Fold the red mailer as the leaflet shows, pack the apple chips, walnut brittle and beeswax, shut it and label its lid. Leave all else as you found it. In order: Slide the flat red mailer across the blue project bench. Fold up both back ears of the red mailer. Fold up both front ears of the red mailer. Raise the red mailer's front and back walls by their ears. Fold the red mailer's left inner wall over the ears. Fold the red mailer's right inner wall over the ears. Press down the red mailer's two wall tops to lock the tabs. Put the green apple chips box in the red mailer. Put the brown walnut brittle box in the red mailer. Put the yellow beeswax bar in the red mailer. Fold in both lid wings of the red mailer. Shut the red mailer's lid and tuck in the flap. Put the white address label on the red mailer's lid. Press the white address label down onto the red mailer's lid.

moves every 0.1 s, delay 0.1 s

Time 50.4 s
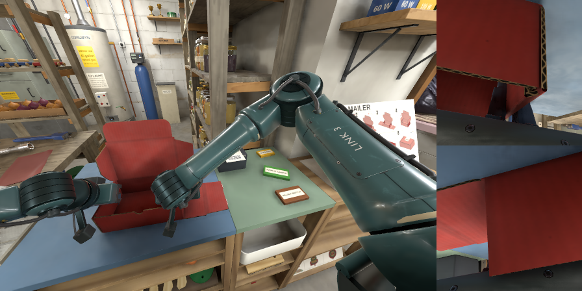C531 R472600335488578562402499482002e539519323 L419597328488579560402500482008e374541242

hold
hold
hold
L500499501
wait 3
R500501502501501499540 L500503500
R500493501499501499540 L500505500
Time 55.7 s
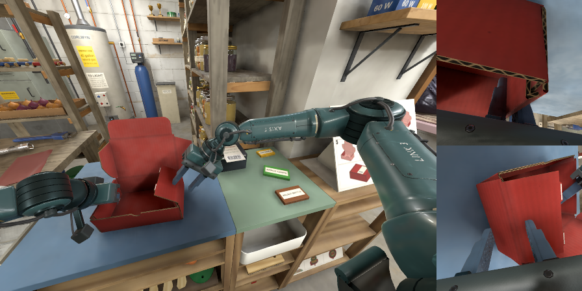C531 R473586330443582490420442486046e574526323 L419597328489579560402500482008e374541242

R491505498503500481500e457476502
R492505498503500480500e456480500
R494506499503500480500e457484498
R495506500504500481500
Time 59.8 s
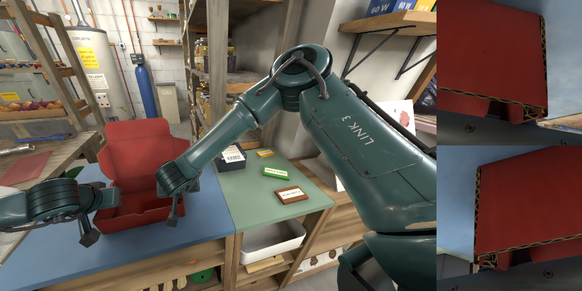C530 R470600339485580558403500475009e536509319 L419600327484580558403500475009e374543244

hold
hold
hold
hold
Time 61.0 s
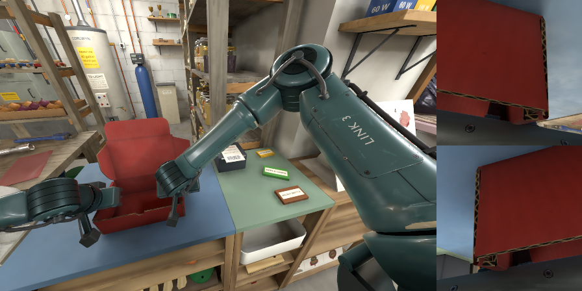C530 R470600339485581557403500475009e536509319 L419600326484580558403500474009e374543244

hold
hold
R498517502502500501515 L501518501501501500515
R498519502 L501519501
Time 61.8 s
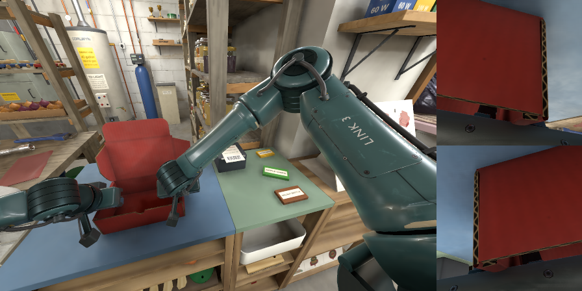C530 R469601339484581556403498475024e536510319 L419601327486581558403501475024e374543244

R500501504 L499502501
R500484503503501499500 L499486500501499501500
R501468500498501498500 L500470495496499500500
R502462492489500496500 L503462487488500498500
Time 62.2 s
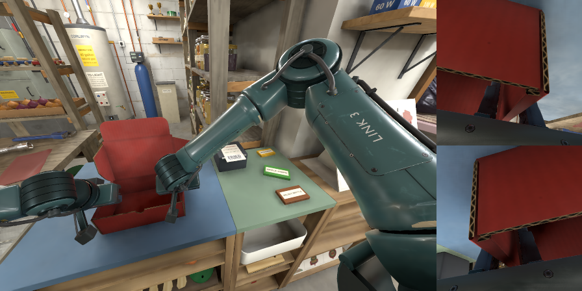C531 R470593338486583553403500476024e540505316 L420594324486583554403500475024e374539242

R502463490484500496500 L505463484483500496500
R502467490483499496500 L505467485483500496500
R501479493489499498500 L503480491490500497500
L501494497
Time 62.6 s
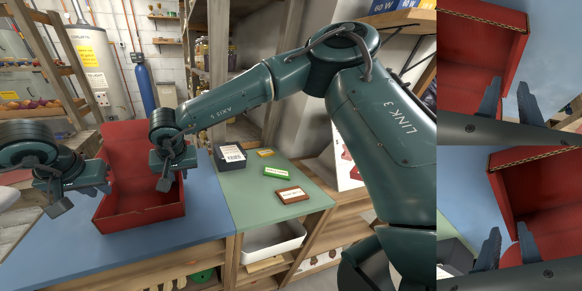C531 R471580334491593535403500475024e546503316 L421580319491593535403500475024e376532244

R499501500 L500501499499500500500e501495500
L500501500e501495500
hold
hold
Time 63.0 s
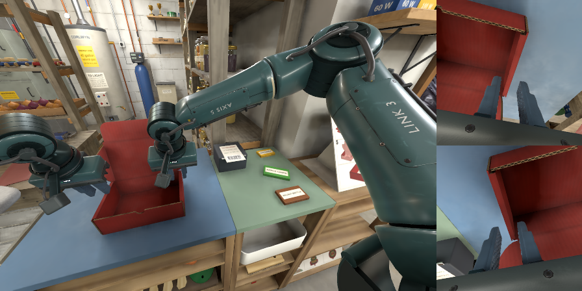C531 R471580334491594534403499475024e547503316 L421580318491594534403500475024e376530244

hold
L500502500
R500500499
L500502499
hold
R500501500
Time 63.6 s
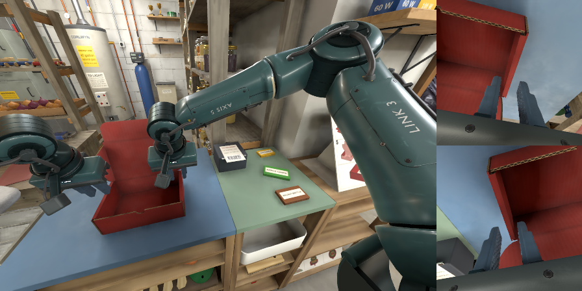C531 R471579334491594534403499475024e547502316 L421580318491594534403500475024e376530244

hold
R512501500499502500540e509497499
R535500500496506500540e529495498
R550499501494508500540
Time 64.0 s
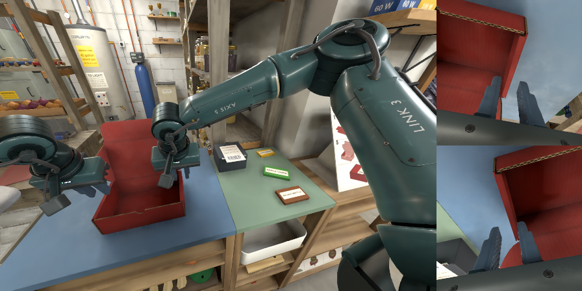C531 R478580334492594532402499479033e553501315 L421581318491594534403500475024e376530244

R554499502494509500540
R553499504494509500540
R552500507494509499540 L500500500
R551501511494509499540e544510490
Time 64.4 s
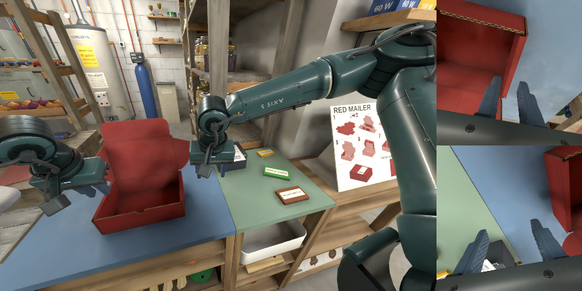C531 R502579336496597524400497493069e576504313 L421581318491594534403500475024e376530244

R549501516494509500540
R548501520494509500532e541524493
R548502523494509500500e537528494
R548503523494509500500e533528492
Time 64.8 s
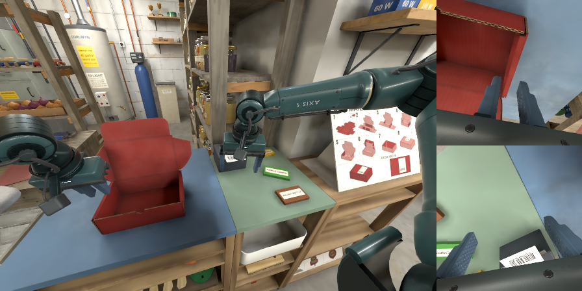C531 R523580344498599515400497507105e594514309 L421581318491594534403500475024e376530244

R547503523495509499500e527524491
R547503523495509499500e522518490
R547502523494509500500e517514491
R546503523494509500500e514515493
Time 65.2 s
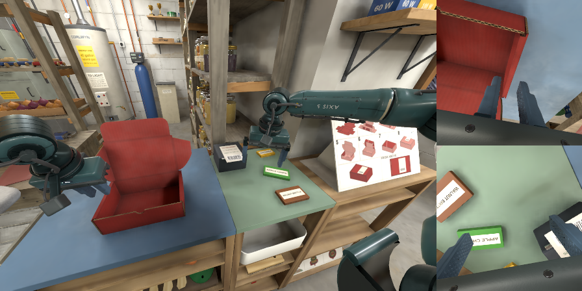C531 R542580353499600508402498519110e603521306 L421581318491594534403500475024e376530244

R545504523495508499500e510515496
R536514518496507499500
R521531510
R508531504500502500500
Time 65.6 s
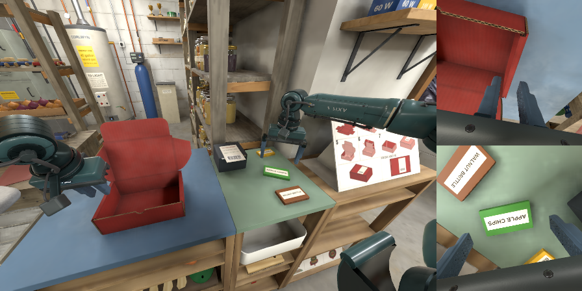C531 R560588361500600500405500530110e608529304 L421581318491594534403500475024e376530244

R502516501500501500500
hold
hold
hold
hold
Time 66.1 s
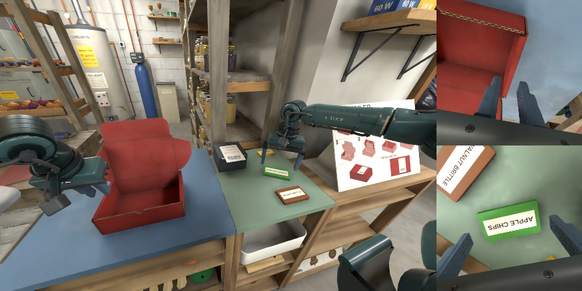C531 R561592362500600500405500531110e609530304 L421581318491594534403500475024e376530244

R499499500
hold
R500499501
hold
R500500500
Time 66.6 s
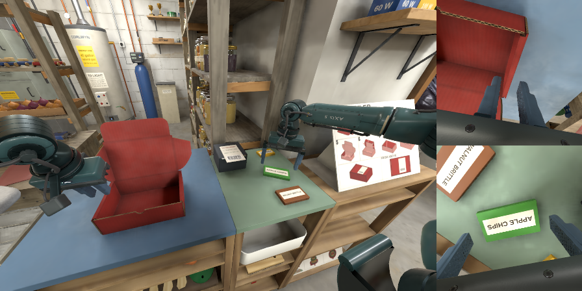C531 R561591362500600500405500531110e608530304 L421581318491594534403500475024e376530244

hold
R500507500
R501520500
R501526500500499500500
R500522500
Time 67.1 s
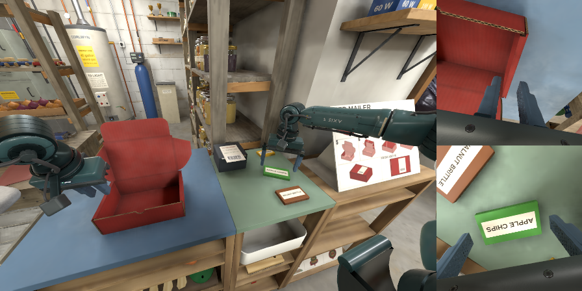C531 R561597362500600500405500531110e608532304 L421581318491594534403500475024e376530244

R500514500e501509501
hold
hold
hold
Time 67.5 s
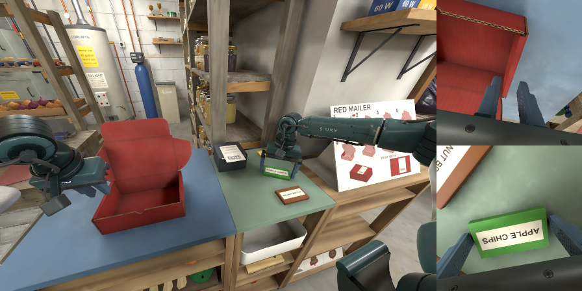C531 R561602362500600500405500530110e608534305 L421581318491594534403500475024e376530244

hold
R500500500500500500497 L500500500500500500517
hold
R500500500500500500497
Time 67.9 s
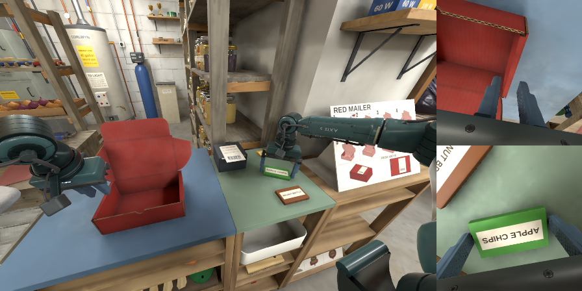C531 R561602362500600500405500530107e609534305 L421581318491594534403500475024e376530244

hold
R500500500500500500497
hold
R500500500500500500497
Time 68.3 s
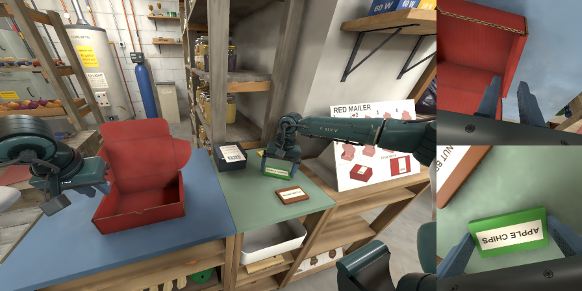C531 R561602362500600500405500530101e609534305 L421581318491594534403500475034e376530244

hold
hold
R500500500500500500497
R500493500 L498499498498498497500
R500480500 L494498494495493492500
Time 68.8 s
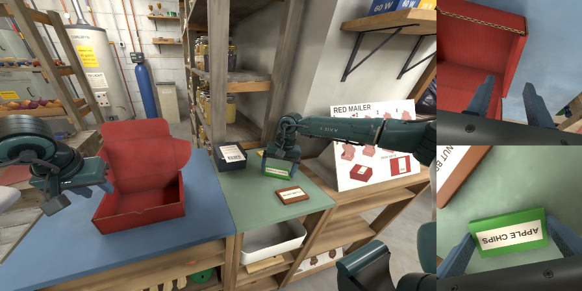C531 R561602362500600500405500530098e609534305 L421581318491594534403500475041e376530244

R499466499 L490497491493490488500
R497456499 L489496490492489487500
R490458495500499500500 L490496490491489488500
R478470489500497500500e493486503 L491497490491489488500
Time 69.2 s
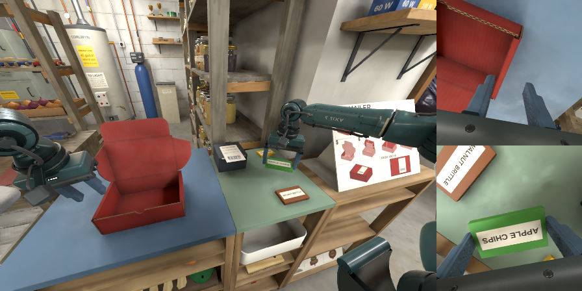C531 R560586361500600500405499530098e608530304 L417579314504597522410513459041e374532239

R466483484500495499500e488485507 L491496492492489487500
R457492480500493500500 L491496493492489487500
R453498477499493500500 L493496495491490488500
R452500476499493500500 L494497497491490488500
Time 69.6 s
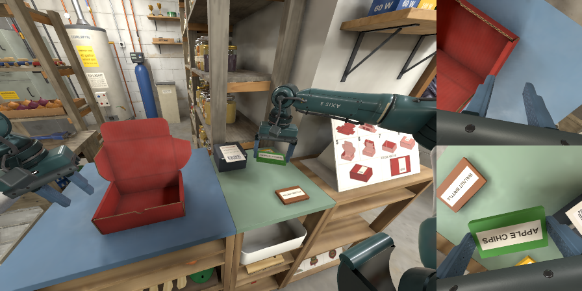C531 R544579354500600500402500522098e602525308 L413577311520597511421523443041e373533236

R451499477500493500500e475488515 L494497500492489488500
R451499476500493501500e472486514 L494496501492489488500
R452499476500493501500 L496496503492489487500
R452499477500493500500 L498497505492489487500
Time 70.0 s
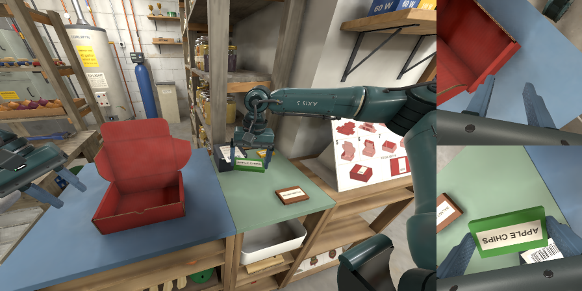C531 R522579343500600500401500511098e590519315 L411576311537593504437528427041e373535237

R451499478500493500500 L498497507492489488500
R450499480499493501500e459490512 L498496508492490488500
R450500482499493501500 L499496509492490488500
R449501484500493500500 L498496509492489488500
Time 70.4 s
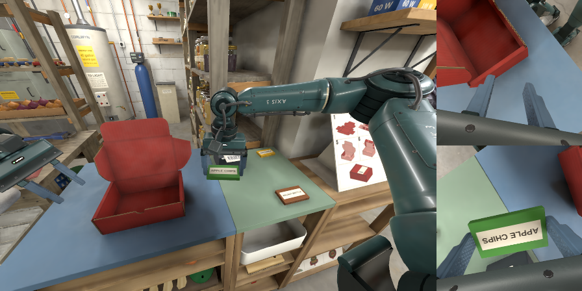C531 R500578334500600500400500501098e571515321 L410574314554584500456528415041e374537240

R449501485500493500500 L498497509491489487500
R448501486500493501500 L498496510492489487500
R448501488500492501500e450499500 L499496510492489488500
R448502489500492500500e449500496 L498496510492490488500
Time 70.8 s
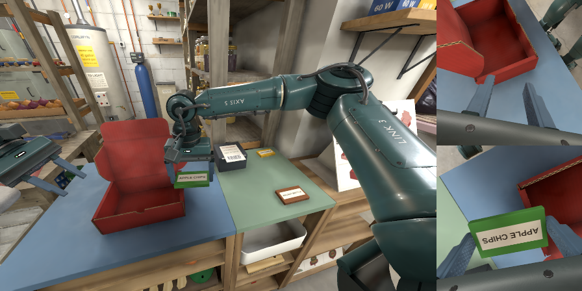C531 R477579327500600499401500490098e549515322 L409572318569572501477523406041e375540243

R448504492500493500500 L498496510492490487500
R448506496500493501500 L498496510492489487500
R455511500501494501500 L497495510492489488500
R466520501501496501500 L497495511492489488500
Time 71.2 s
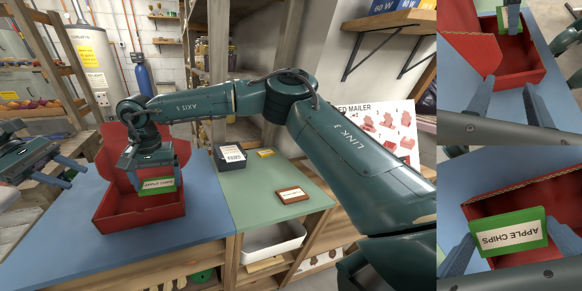C531 R454581324500600499402500478098e526520319 L408571322581558505496513401041e376543246

R479529502500497501500 L498496511491489487500
R491537502 L497496511491489487500
R498536501 L497495511492489488500
R500528501 L497495511492489488500
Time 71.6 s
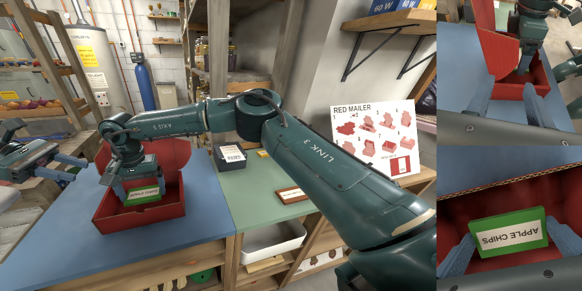C531 R446593324500600499403500475098e520526319 L407569327589544511512500401041e377545248

R501517501 L497495511492489488500e500504500
L496496511492490488500e500503501
Re499498499 L497497509494492490500
R500499500
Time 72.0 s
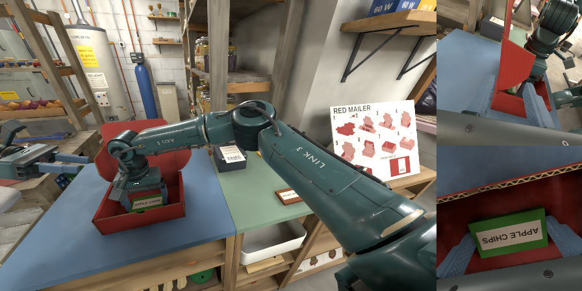C531 R446600325500600500403499475098e520529319 L405566332593528523528483406041e377547248

L499499500500499499500
hold
L500500500
hold
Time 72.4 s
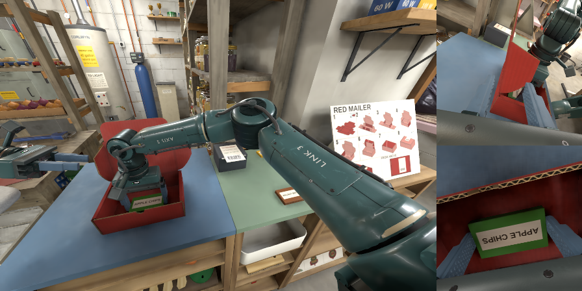C531 R446601325500600500403499475098e520530319 L405566333593526524530481406041e377548248

R500500500
L501499500
hold
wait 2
R500494500500500500512
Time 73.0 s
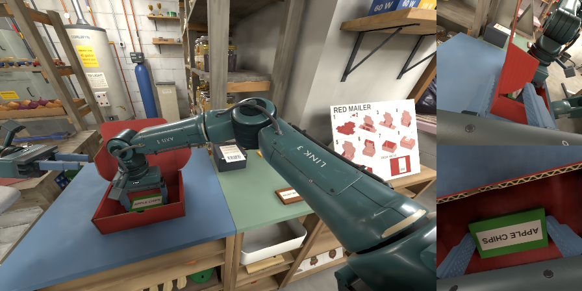C531 R446601325500600500403499475098e520530319 L405566333593526524529481406041e377547248

R500486500
R501471500
R504459500
R514461501
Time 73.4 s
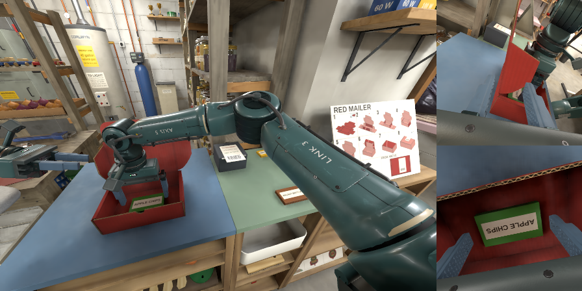C531 R447589325499600500403499475110e521524318 L405566333593526524529481406041e377547248

R526471502
R540483504
R550492504e549486509
R555497504
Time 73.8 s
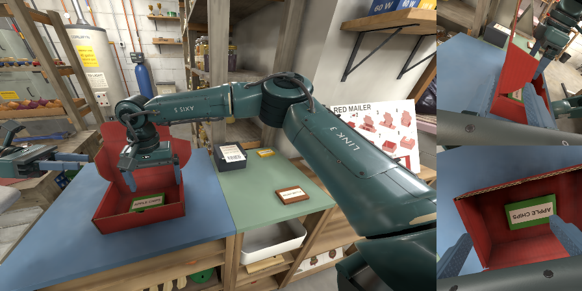C531 R463580326499600500403499475110e538517322 L405566333593526524529481406041e377547248

R555498504500500499500
R555498505
R555497505
R555498504
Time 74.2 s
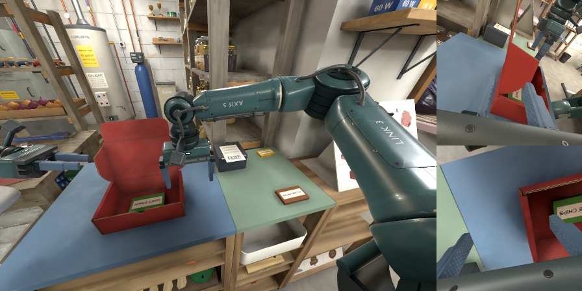C531 R487579328500600500403500475110e563516322 L405566333593526524529481406041e377548248

R555499504e553502489
R555499505e552505486
R555500505e551509483 L500499500
R555501505e550512480
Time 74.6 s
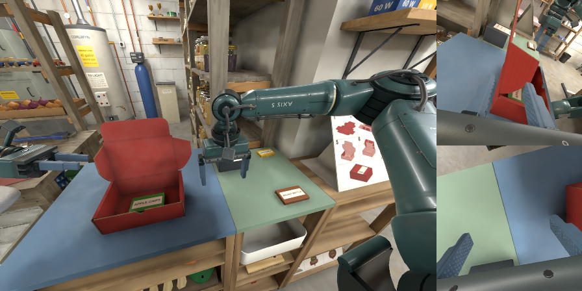C531 R512579330499600500403499475110e586519316 L405566333593526524529481406041e377547248

R555502504e549514476
R555503504
R554503504
R555502505
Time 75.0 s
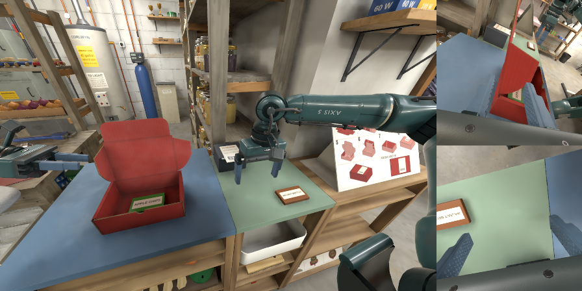C531 R533580331500600500403499475110e602524308 L405566333593526524529481406041e377547248

R555502505
R554504505
R549508504
R534522503
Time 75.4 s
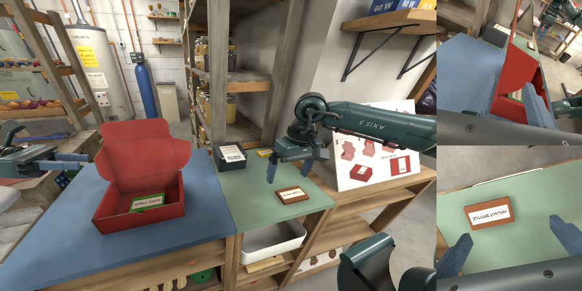C531 R557581333499600499403499475110e618535293 L405566333593526524529481406041e377547248

R518534502
R507525502
hold
hold
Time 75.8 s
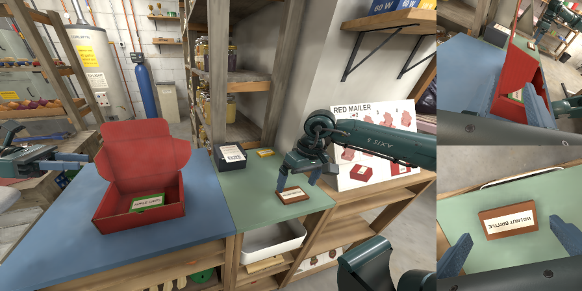C531 R565591334500600499403500475110e623542286 L405566333593526524529481406041e377547248

R499500500
R499502500
R500513500
R500525500500499500500
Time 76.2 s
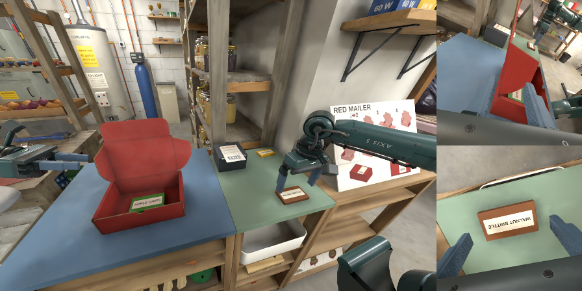C531 R564594334500600499403500475110e623542287 L405566333593526524529481406041e377547248

R500525500
R500518500
R500509500
hold
